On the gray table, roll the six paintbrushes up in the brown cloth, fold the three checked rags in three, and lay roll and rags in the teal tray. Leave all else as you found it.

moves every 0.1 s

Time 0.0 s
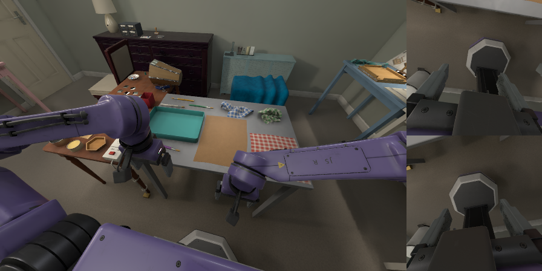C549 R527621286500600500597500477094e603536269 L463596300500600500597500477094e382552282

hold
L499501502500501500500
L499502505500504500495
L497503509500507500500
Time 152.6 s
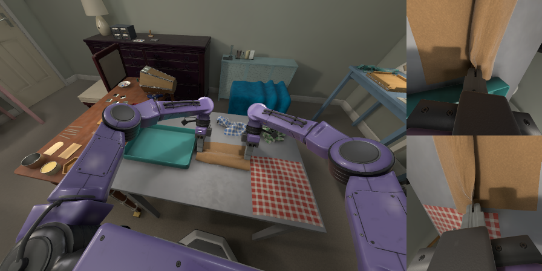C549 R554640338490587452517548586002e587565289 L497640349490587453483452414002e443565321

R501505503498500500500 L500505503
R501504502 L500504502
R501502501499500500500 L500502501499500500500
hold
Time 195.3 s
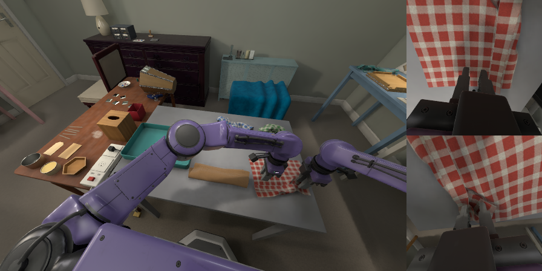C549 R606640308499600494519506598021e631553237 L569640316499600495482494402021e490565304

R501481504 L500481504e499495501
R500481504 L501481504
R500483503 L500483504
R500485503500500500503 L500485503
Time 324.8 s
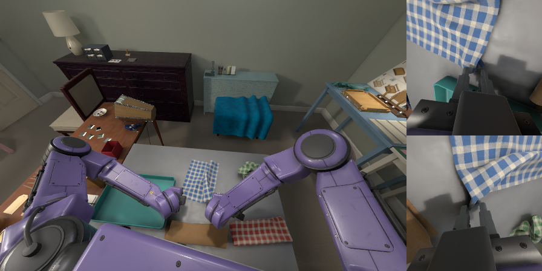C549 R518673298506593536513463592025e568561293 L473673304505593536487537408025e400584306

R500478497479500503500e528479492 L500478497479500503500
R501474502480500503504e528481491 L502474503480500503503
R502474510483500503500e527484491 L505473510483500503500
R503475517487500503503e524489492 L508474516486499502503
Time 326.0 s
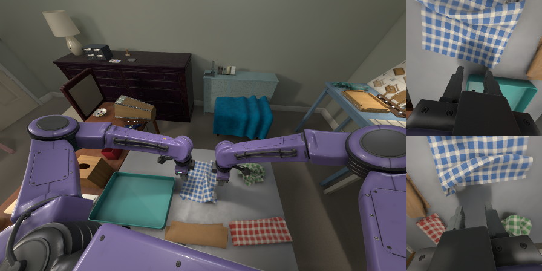C549 R522652318500600500514500599040e587553287 L481652324500600500486500401040e404566310

R507491529e503507501 L510491529
R506493525 L509492524
R504494519 L507494519
R503496514500500500503 L505496514501500500503
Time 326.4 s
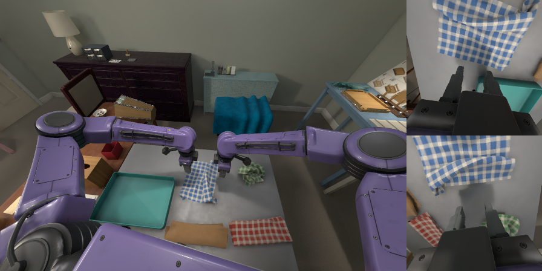C549 R524649326500600500514500599041e587555287 L484649332500600499486499401040e408565312

R502497508 L503498508
hold
hold
hold
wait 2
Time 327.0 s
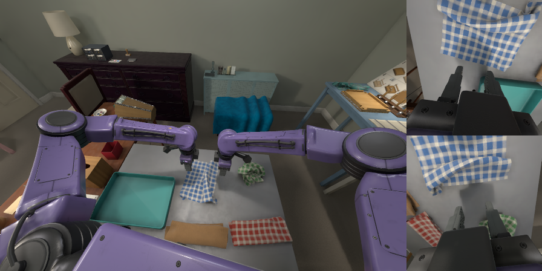C549 R525649328500600500514500599043e587555287 L485649334500600500486500401043e409565313

R499504501 L500503501
R497508503500501500500 L500508502
R495513505 L500514504499501500500e502510502
R494517507501502500500 L500518506499502500500e504513503
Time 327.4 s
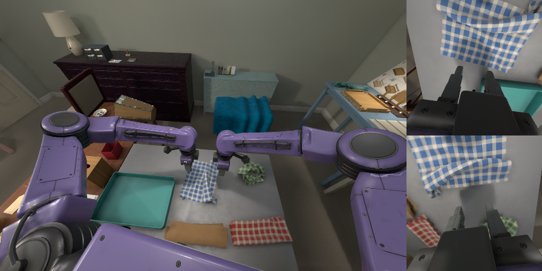C549 R523652329500600500515500599043e585556288 L485652335500600500485500401043e409566313

R493523509501502500500 L501523509500503500500
R491527510501503500500 L501528510500503500500
R490530511500503500500 L502531510500503500500
R490530511500503500500 L502531511500503500500
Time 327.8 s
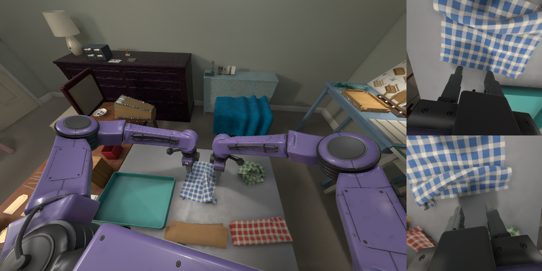C549 R520661333500600500519500598043e580562291 L485662338500600499482499402043e412571315

R490530512500503500500e484526506 L501531510501503500500e509518504
R491530510501503500500 L501530510501503500500
R494528507 L501527507
R497525504 L501523504
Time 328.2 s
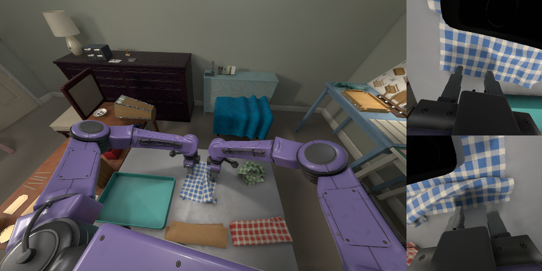C549 R518671336500600500521500598043e574571293 L486671341500600500479500402043e416577316

R499519502 L500518501
R499515501 L500513500
R500511500 L500510500
R500509500 L500509500
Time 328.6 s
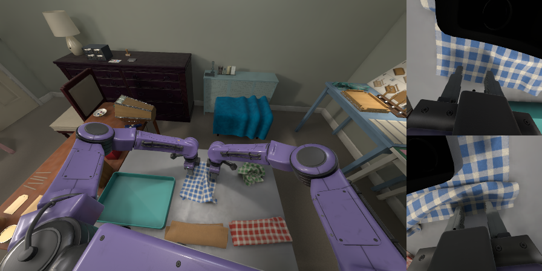C549 R517677336500600500522499598043e572575293 L486677342500600500479500402043e418579317

R500508500 L500508500
R500507500 L500507500
R500505500 L500505500
R500503500500501500497 L500503500
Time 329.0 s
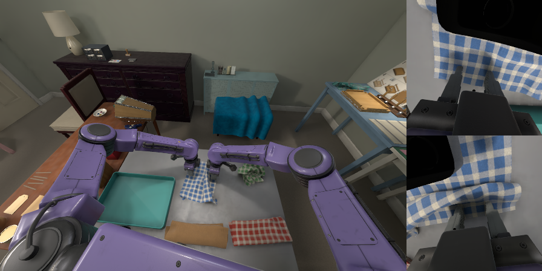C549 R517679336500600501522499598043e572577293 L486679342500600500479500402043e419580317

R500502500500501500496
R500501499500500500509
L500500500500500500497
hold
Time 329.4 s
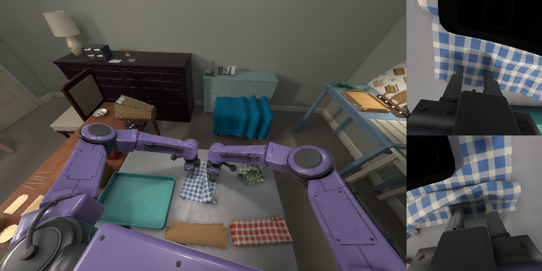C549 R517680336500600501522499598042e571577293 L486680342500600500479500402040e419581317

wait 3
R500501500 L500501500
L500502500500500500503
R500502500
L500503499500500500497
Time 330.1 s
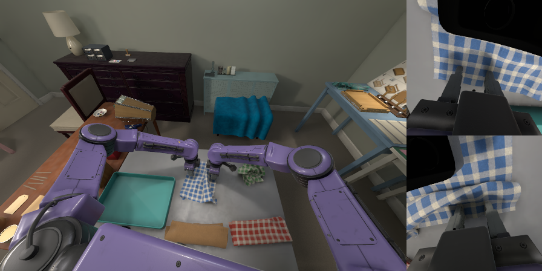C549 R517680336500600501522499598042e571577293 L486680342500600500479500402043e419581317

R501502500
R503502499 L500502500
R507502499 L500502500
R511502498
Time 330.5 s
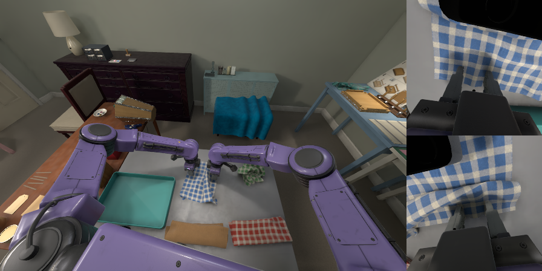C549 R518680336500600501522499598042e572577293 L486680342500600500479500402040e419581317

R516502497
R519502496 L500502500499500500503
R521502495
R522502495 L500502500500500500497
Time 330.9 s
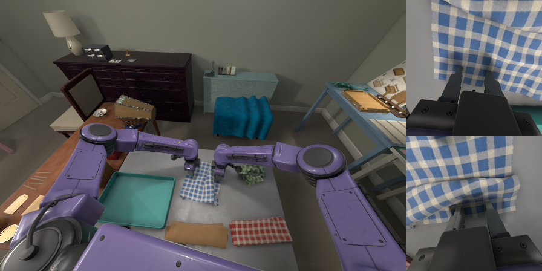C549 R524680335500600501522499598042e577575293 L486680342500600500479500402043e419581317

R521502496500500500500
R520502496 L500503500
R516502496
R512502498 L500502500
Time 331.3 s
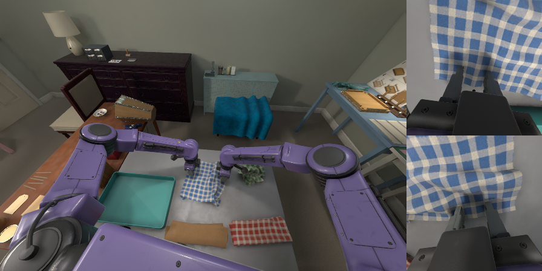C549 R530680334500600501522499598042e581573292 L486680342500600500479500402040e419581318

R508502499
hold
L500502500499500500503
hold
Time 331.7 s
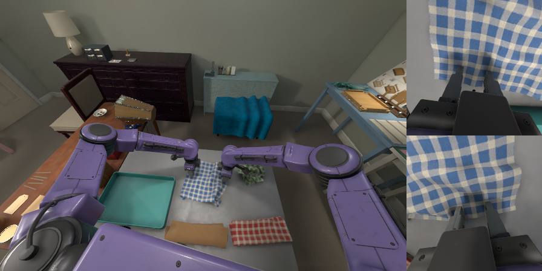C549 R532680333500600501522499598042e583573291 L486680342500600500478500402043e419581317

hold
L500502500500500500497
R501502500
hold
hold
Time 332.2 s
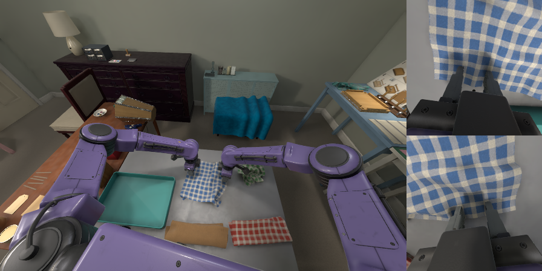C549 R532680333500600501522499598042e583573291 L486680342500600500478500402040e419581317

R501502500500500500497
R501503500 L500503500
hold
hold
R501503500500500500496 L500503500500500500495
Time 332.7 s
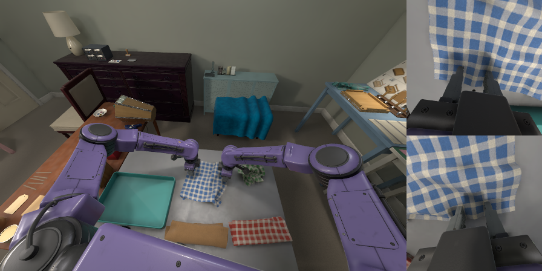C549 R532680333500600501522500598039e583573291 L486680342500600500478500402040e419581318

hold
hold
L500504500
R501503501500500500494 L500504500499500500494
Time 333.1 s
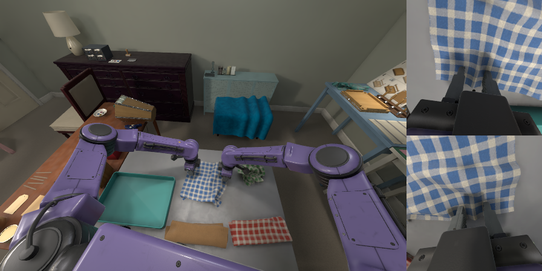C549 R532680333500600501522500598035e583573291 L486680342499600500478500402035e419581318

L500503500
hold
hold
R501503500500500500495 L500503500500500500495
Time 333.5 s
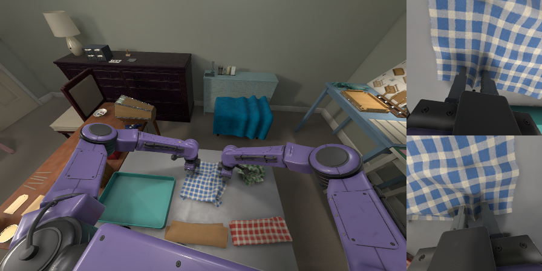C549 R532680333500600500522500597029e583573291 L486680342499600500478500402030e419581318

hold
hold
hold
R501503501500500500495 L500504500499500500494
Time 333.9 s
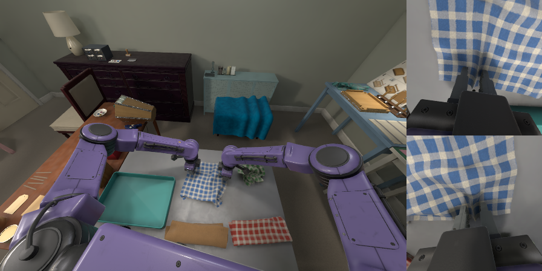C549 R532680333500600501522500597025e583573291 L486680342499600500478500402025e419580318

hold
L499503501
hold
R501503500500500500495 L499503501500500499495
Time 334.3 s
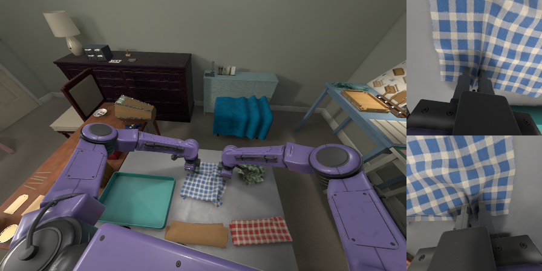C549 R532680333500600501522500597020e583573291 L486680342499600500478500402019e419581318

hold
L500504500
L500503500
R500503501500500500495 L500503500500500500495
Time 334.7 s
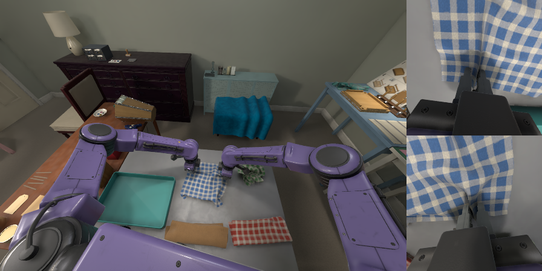C549 R532680333500600501522499597015e583573291 L486680342500600500478500402014e419581318

hold
hold
L500504500499500500500
R500503500500500500497 L500504500499500500497
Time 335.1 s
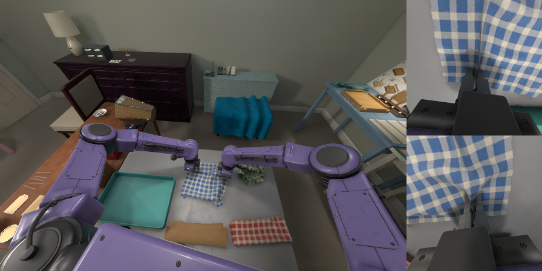C549 R532680333500600501522499597010e583573291 L486680342500600500478500402009e419580318

L500503500
R501503501500500500503 L500503501500500500504
hold
R501503501500500500495 L500503501500500500495
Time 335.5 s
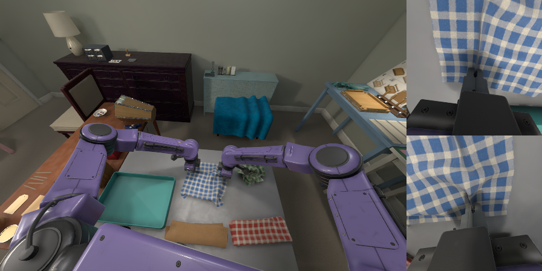C549 R532680333500600501522499597005e583573291 L486680342500600500478500402005e419580318

hold
hold
hold
hold
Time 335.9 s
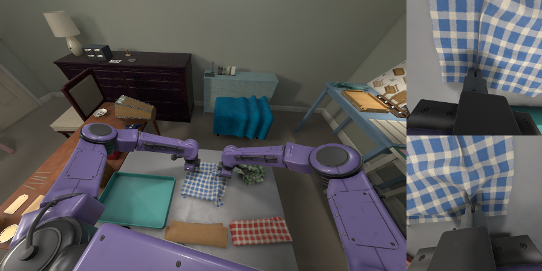C549 R532680333500600501522499597003e583573292 L486680342500600500478500402002e419580318

L500504501
hold
L500503501
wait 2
R500499500499499500500 L499499500
R500494499 L499494500
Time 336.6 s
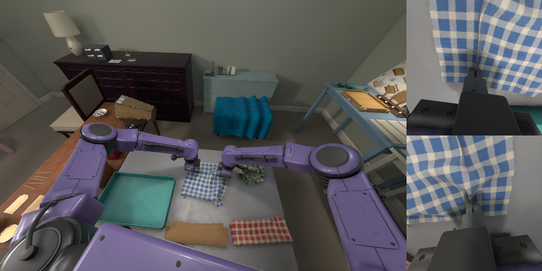C549 R532679333500600500522500598003e583572291 L486680342500600500478500402002e419580318

R500487498499498500500 L499487499500498500500
R500479497500498500500 L500479497
R499472494500497500500 L499472494500498500500
R499468492 L498468492499498499500e488486496
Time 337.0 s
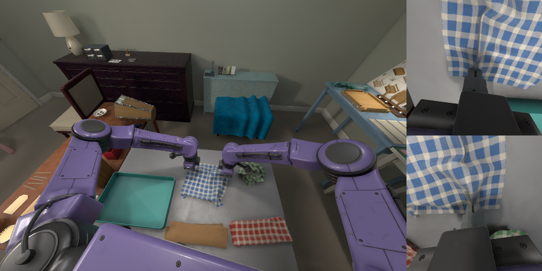C549 R532672332500600500519500598003e584568290 L485672340500600500480500402002e417576317

R498466490499498500500e510477494 L497466490499498499500e485484494
R498466489e510478493 L497466488499498500500e485484495
R497466488499498500500e509478493 L497466486
R497467487e508477492 L497467485500499501500
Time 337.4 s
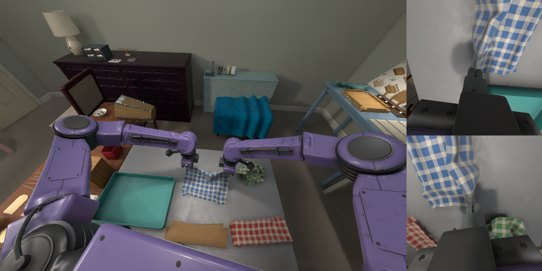C549 R531660328500600500517500598003e588559288 L484660336500600500482500402002e412570315

R497467486e508476491 L497467484500499500500
R497467486500499500500e506477491 L496468484
R497467486e506477490 L496467485500499500500
R497467486499498499500e506478490 L496467485499498500500
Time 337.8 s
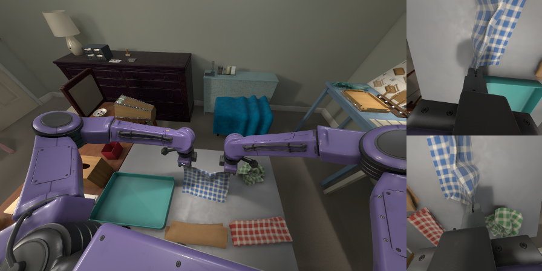C549 R530648323500600500516500599003e590550285 L483648331501600500483500401002e407564312

R497467486e505480490 L496467485
R497468487 L496468485
R497471488500499500500 L497471486500499501500
R498475490 L497475488
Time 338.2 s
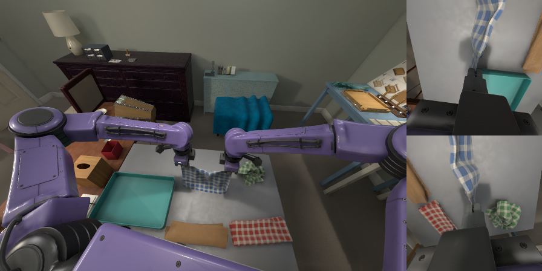C549 R529637318500600500515500599003e592543281 L482637326500600500485500401002e403559308

R498481492 L498481491
R499486494 L499487493
L499492496
hold
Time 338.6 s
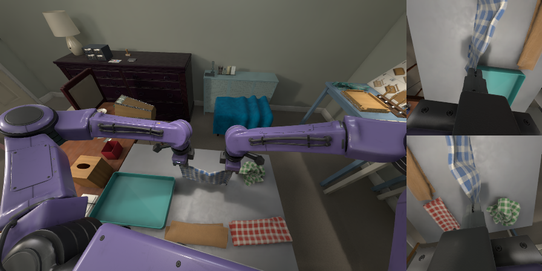C549 R529633317500600500514500599003e593540279 L481633323500600500485500401002e402556307

R500499499 L500499500
hold
hold
hold
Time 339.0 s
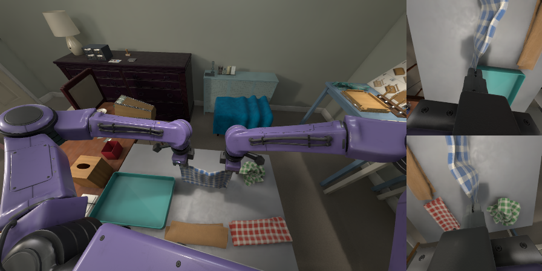C549 R528632316500600500514500599003e593539278 L481633323500600500485500401002e402556307

hold
hold
hold
hold
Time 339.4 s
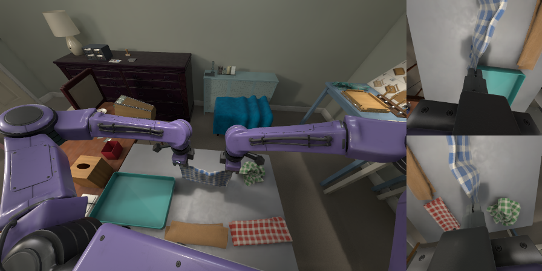C549 R529632316500600500514500599003e593539278 L481633323500600500485500401002e402556307

hold
hold
hold
hold
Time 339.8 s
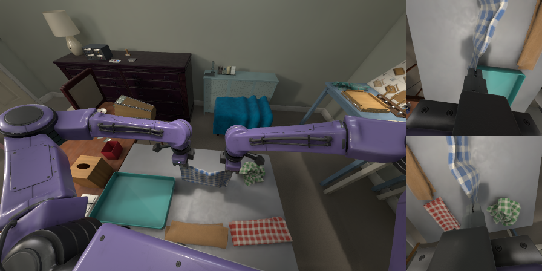C549 R529632316500600500514500599003e593539278 L481633323500600500485500401002e402556307

hold
hold
hold
hold
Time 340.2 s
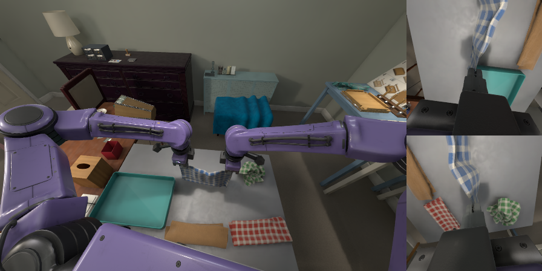C549 R529632316500600500514500599003e593539278 L481633323500600500485500401002e402556307

hold
hold
hold
hold
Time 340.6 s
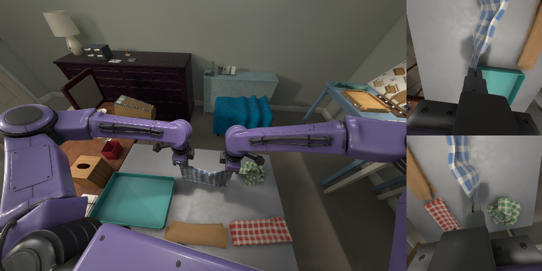C549 R529632316500600500514500599003e593539278 L481633323500600500485500401002e402556307

hold
hold
R500503498 L499502498500499500500
R500506496 L499505496
R500510493500499501500 L498509493
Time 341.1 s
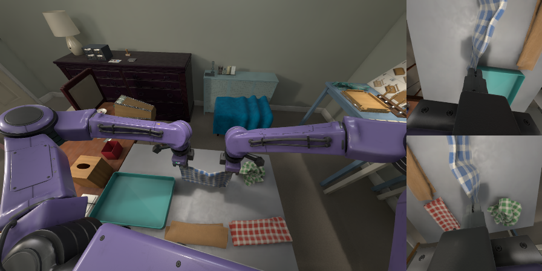C549 R528634316500600500514500599003e593540279 L481634323500600500486500401002e402556307

R500512490 L498512490
R499515487 L497516487e496510500
R498518484e500506503 L497519484
R498520483e499507504 L497520482
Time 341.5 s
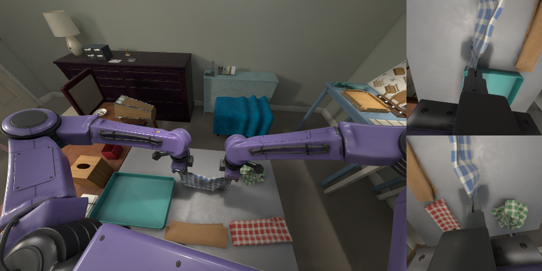C549 R528639311499600500514500599003e593541279 L480639318500600500486500401002e401559307

R498521482e497508505 L497521482
R497520481e496506505 L497520482
R497520481e495505505 L497520481
R497520481e495505505 L497520481
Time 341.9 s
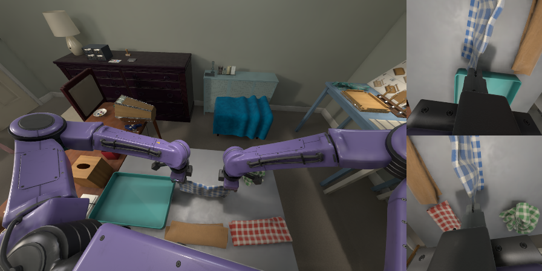C549 R527646305500600500514500599003e592543281 L479646312500600500486500401002e400562307

R497520481e494506505 L497520480
R497520480e493507506 L497519481
R498519481e492507506 L497519480
R497519481e492506506 L498519481
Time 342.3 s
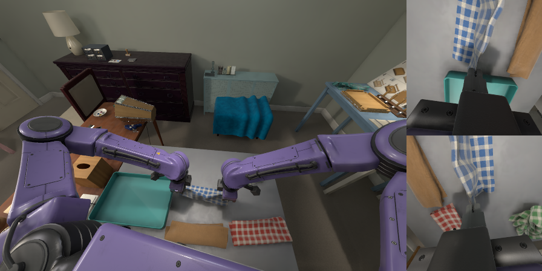C549 R526654298500600500514500599003e590545283 L478654305500600500486500401002e401566308

R497519481e492507506 L498520480
R497520480e491508507 L497519481
R497519481499500500500e492510507 L497519482499500500500
R499519488494500501500 L498519488494500500500
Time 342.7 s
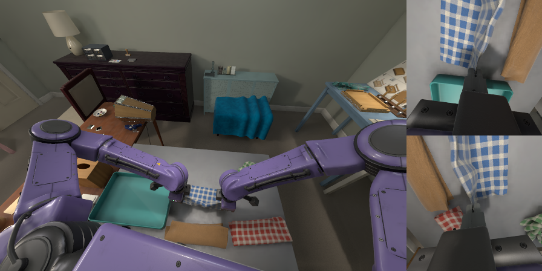C549 R525660291500600499514501599003e587548285 L477660298500600499486499401002e402569309

R500518496489500502500 L500519496489500501500
R501516507484500502500 L501516506484500502500
R502513513481500503500 L502513513481500503500
R503511517480500503500 L502510517479500503500
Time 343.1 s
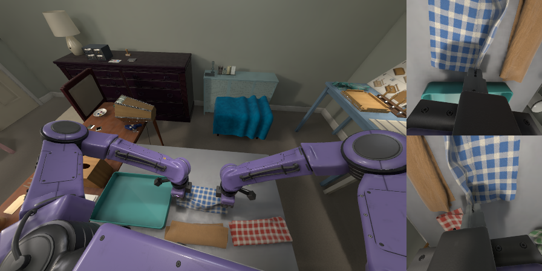C549 R526666293497598480514520597003e589556287 L477666300497598480486480403002e404572311

R503510516479500503500 L503510517479500503500
R503511516479500503500 L503510516480500503500
R502512516479500503500 L503511516480500503500
R502513515480500504500 L503513516480499503500e524518510
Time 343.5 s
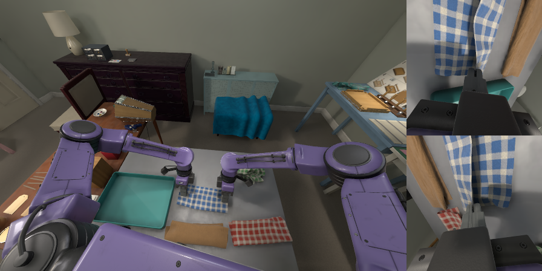C549 R527670299494590456513545589003e588568289 L478670306493590456487456411002e411575315

R501514514480500504500 L503514515480499503500e526524509
R502514512482500503500 L502514512482500502500e524523507
R501513510485500503500 L502513510485500501500
R501510508489500502500 L501510507488500501500
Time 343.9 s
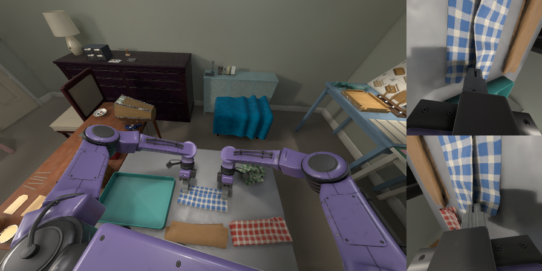C549 R527675303491578438510563577003e582581290 L479675310492578438489438423002e420582317

R500507505492500501500 L501507505492500501500
R500504503 L501504503495500501500
hold
hold
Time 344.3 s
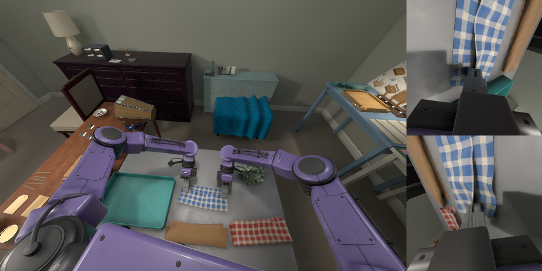C549 R527676305490574434510567574003e578586291 L479676312491574434489433426002e424585318

hold
R501498500 L500498500
R501496502 L500496501501500500500
R501494503501501500500 L500493503
R501492504 L500492504502500500500
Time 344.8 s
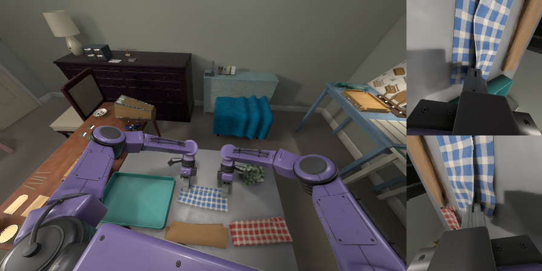C549 R527675305490575435510566574003e579585291 L479675312491575435489434426002e424584318

R501492507 L500492507
R502493511500500499500 L501494510
R502498514499500499500 L502498513499500501500
R502503514498500500500 L502503514498500501500
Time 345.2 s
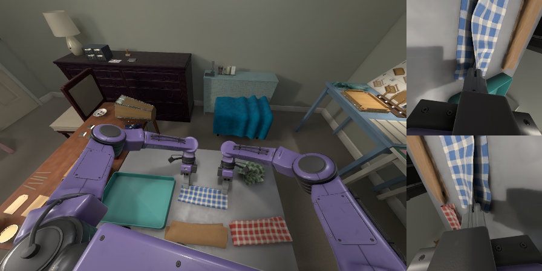C549 R528673309490575434511566574003e577584291 L480673316491575435490434425002e424583319

R502507511 L502507512
R502508508 L501508508499500500500
R501508505 L501507505
R501506503 L500506503
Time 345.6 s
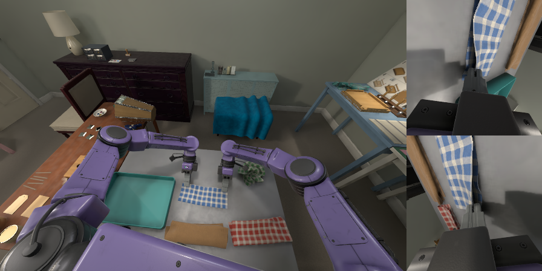C549 R528675312490574434511567573003e574588291 L480675319490574434490433426002e428585319

R500504502
L500502501
hold
hold
hold
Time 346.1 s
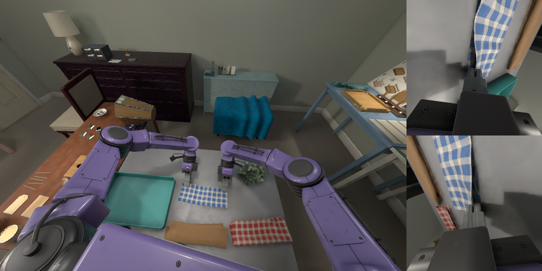C549 R528676312490574434511567573003e573589291 L480676319490574434490433426002e428586319

R500500500500500500510 L500500500499500500510
R501500501500499500507 L500500501499501500507
hold
R501499502500500499507 L501499502501500500513
